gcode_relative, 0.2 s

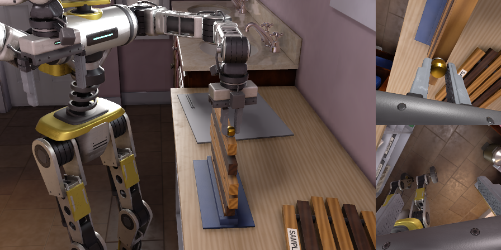R 336 -322 437, 0 0 -100, 0 -100 0, 110. L 544 27 275, 0 0 -100, 62 79 0, 22. Base. Camera 1054 -799 778, -55 70 -46, 78 62 1

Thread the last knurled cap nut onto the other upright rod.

T2 G91 G1 X0.8 Y0.4 Z0.0 A0.1 B-0.1 C-0.2 S34.0
